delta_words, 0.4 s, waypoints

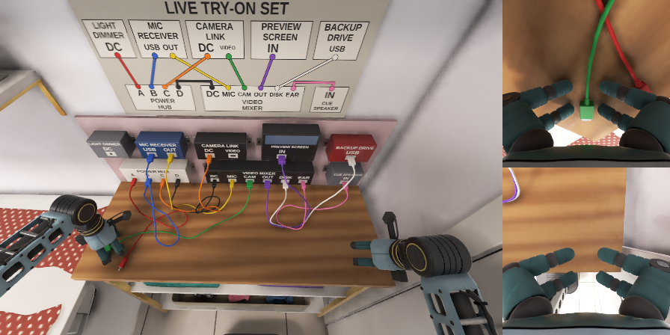R 317 585 209, 1 94 35, 100 0 -2, 26, tips 19 -21 110, 19 21 109, -19 21 109, -19 -21 109. L -427 677 264, -2 100 -1, 60 0 -80, 31, tips 19 23 109, 19 -24 109, -19 -24 109, -19 24 109. Base. Head 0 49. Camera 670, 0 75 66, 100 0 0

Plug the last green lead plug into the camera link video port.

R right 0 tipaway 0 open 1t500500500i500500500m500500500r500500500 L down 3 tipaway 0 close 10t500495500i500505500m500505500r500495500 B500500500
